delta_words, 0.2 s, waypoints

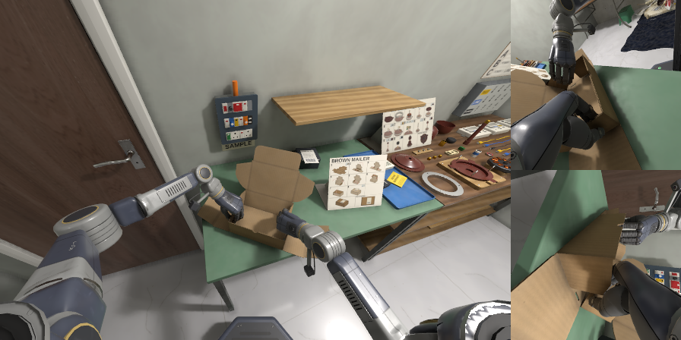R 131 629 366, 21 69 69, -96 0 28, 0, tips 13 41 124, 20 54 125, 5 54 125, -13 53 121, -27 53 109. L -92 627 372, -1 100 -3, -96 0 28, 0, tips 16 -39 124, 21 -51 125, 4 -52 124, -13 -51 122, -27 -49 109. Base. Head 0 43. Camera 669, 0 68 73, 100 0 0

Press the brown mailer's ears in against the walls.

R left 3 down 22 near 9 tipnear 2 tipleft 1 open 1t506528487i500486494m500494497r501497499l501498499 L right 1 down 2 tipaway 0t499472487i499518491m500506497r501506497l499500500 B500500500
